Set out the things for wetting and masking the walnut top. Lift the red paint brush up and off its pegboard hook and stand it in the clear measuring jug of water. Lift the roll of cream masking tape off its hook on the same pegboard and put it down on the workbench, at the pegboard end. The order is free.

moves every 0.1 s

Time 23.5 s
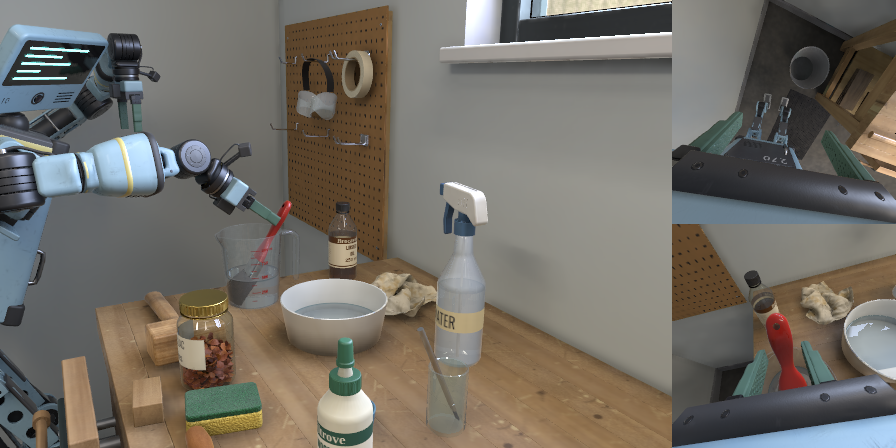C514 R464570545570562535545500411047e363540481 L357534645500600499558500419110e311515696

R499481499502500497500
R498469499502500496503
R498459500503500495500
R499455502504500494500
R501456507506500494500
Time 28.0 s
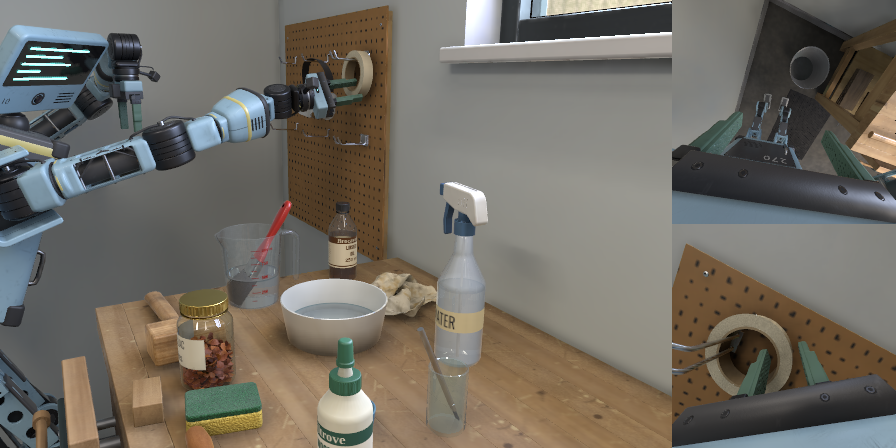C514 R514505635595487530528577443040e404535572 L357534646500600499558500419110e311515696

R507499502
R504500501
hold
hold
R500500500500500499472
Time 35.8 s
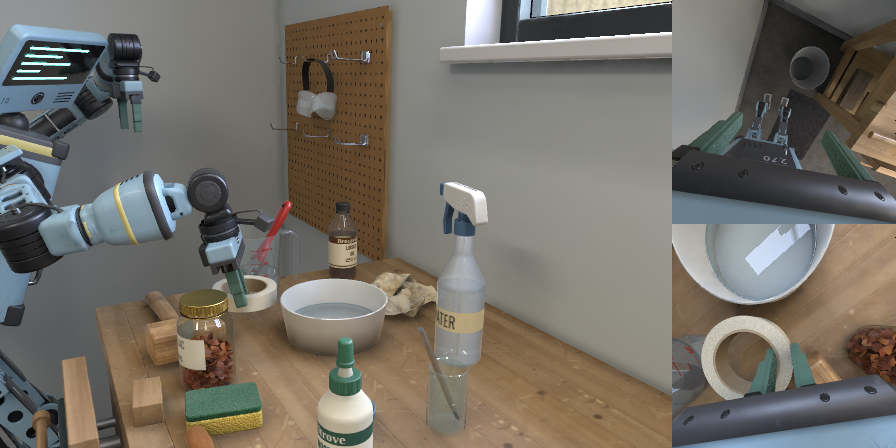C514 R455599494523597505505504400020e368563482 L357534646500600499558500419110e311515696

R499529502
R499525501e496507499
R500519501
R500514500
R499509500
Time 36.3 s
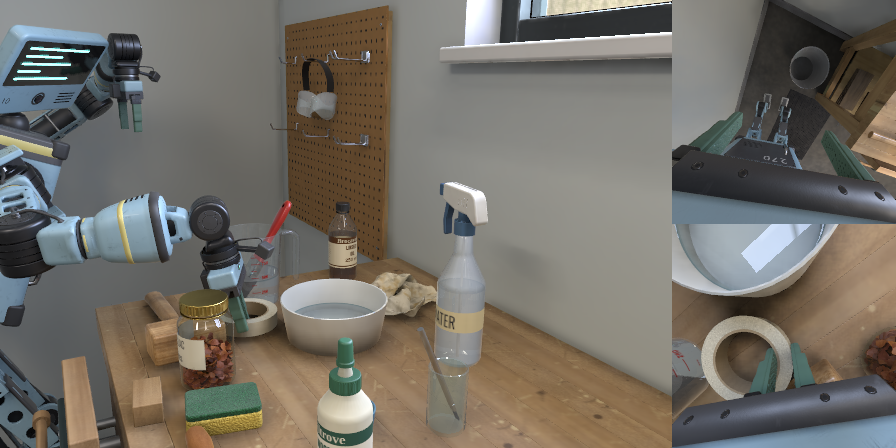C514 R455610494523597505505504400020e366565481 L357534646500600499558500419110e311515696

R499505500
R500502500
hold
hold
hold
R500501500
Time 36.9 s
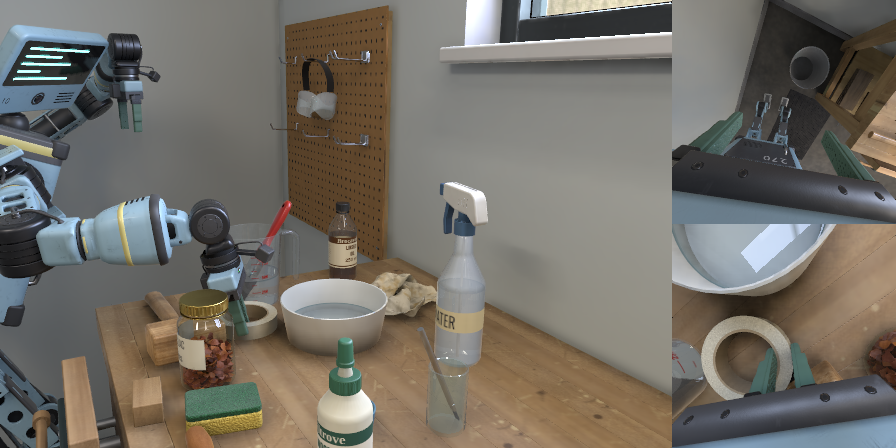C514 R455611495524597505505504400020e366565481 L357534646500600499558500419110e311515696

R500503500
R499505500
R499506500
R500500500
hold
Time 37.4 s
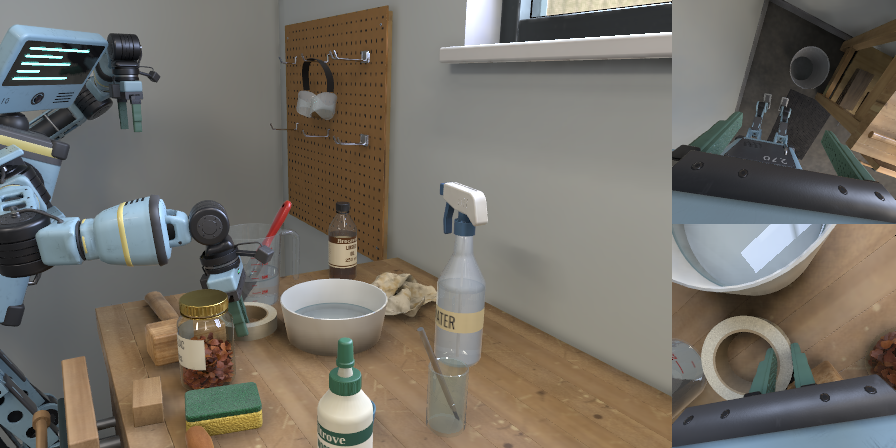C514 R455612495524597505505504400020e366565481 L357534646500600499558500419110e311515696

hold
hold
hold
hold
R500500500500500500515
hold
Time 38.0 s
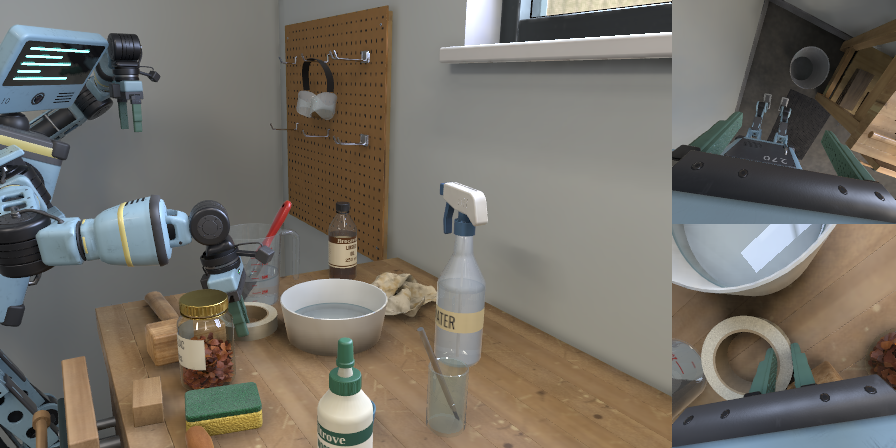C514 R455612495524597505505504400026e366565481 L357534646500600499558500419110e311515696

hold
hold
R499498500
R500493500
R500484500
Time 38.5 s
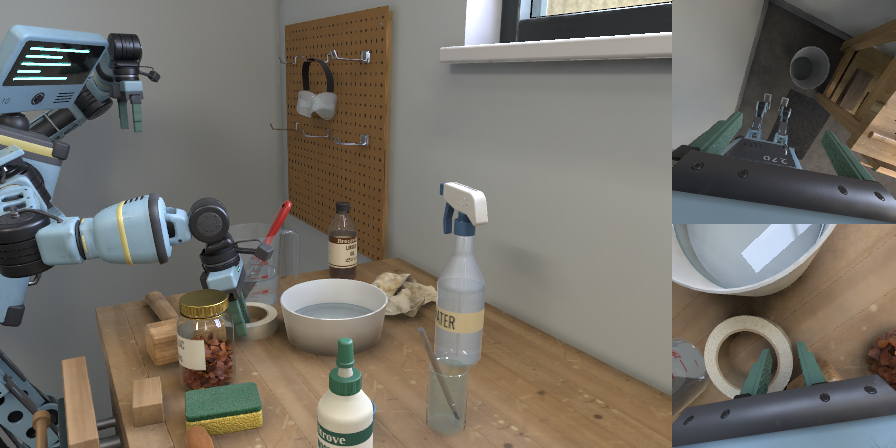C514 R455610495524597505505504400035e366565481 L357534646500600499558500419110e311515696

R500474500
R500465501
R501458501
R501457501
R501461500
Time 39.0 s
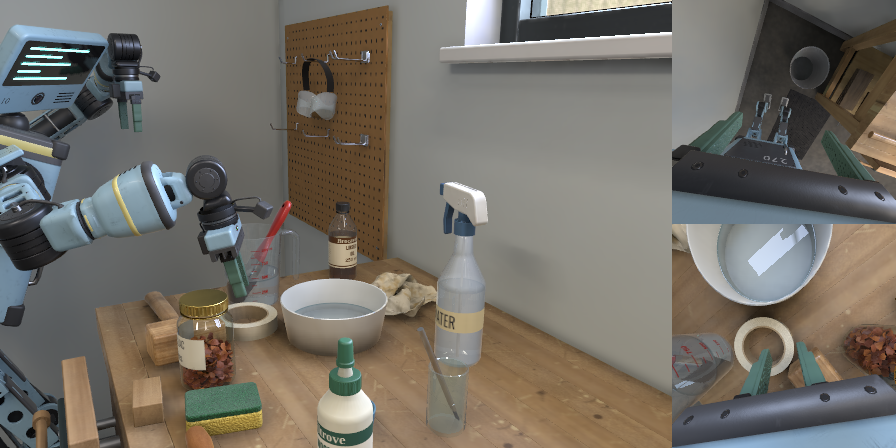C514 R455589495524597506505505400035e369562482 L357534646500600499558500419110e311515696

R500470500
R500481500
R500490500
hold
R500499500
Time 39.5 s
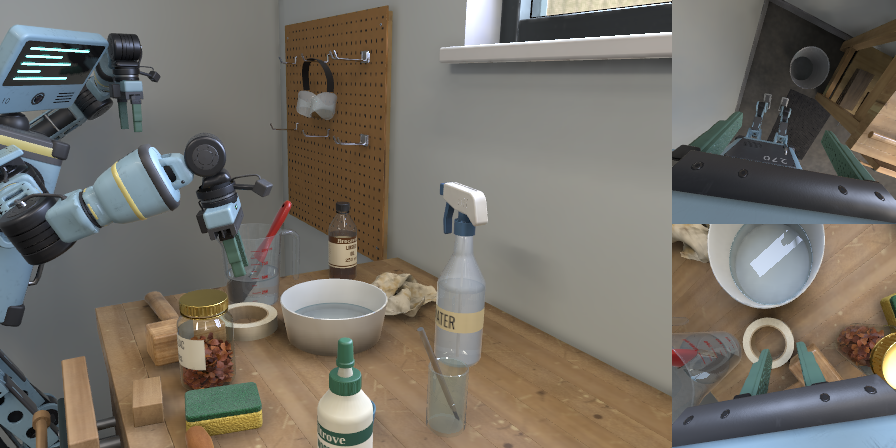C514 R455582495524597506505505400035e372560484 L357534646500600499558500419110e311515696

R500500500
hold
hold
hold
R500501499
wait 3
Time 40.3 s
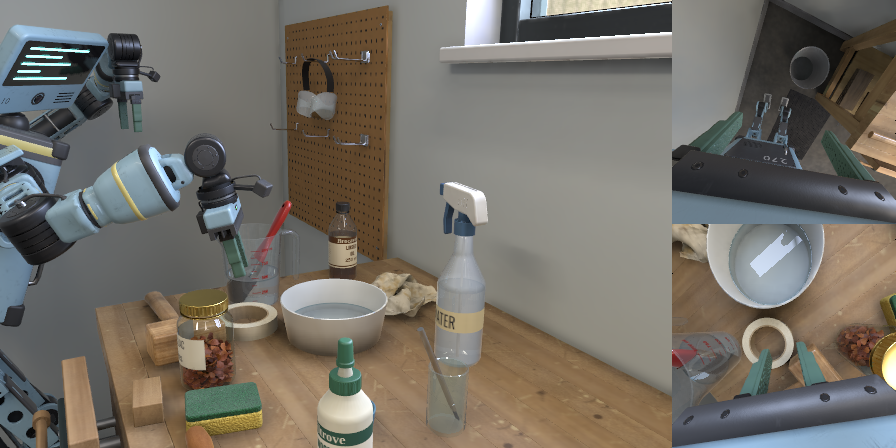C514 R455582494524597505505504400035e372560484 L357534646500600499558500419110e311515696

hold
hold
hold
hold
hold
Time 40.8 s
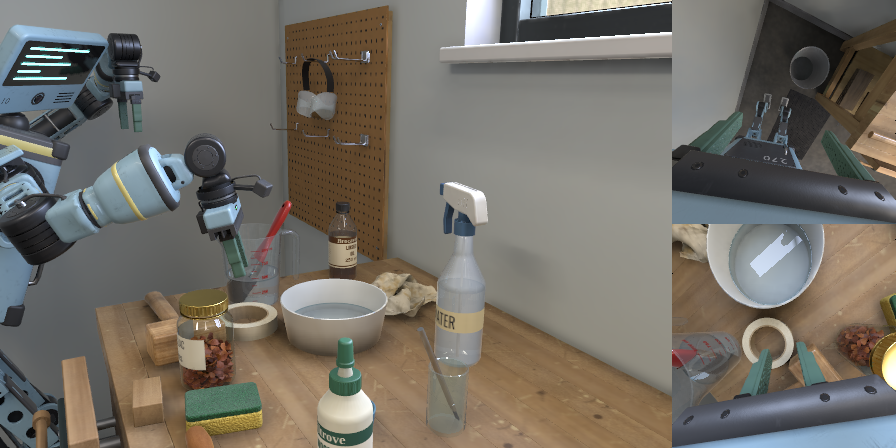C514 R455582494524597505505504400035e372560484 L357534646500600499558500419110e311515696

done
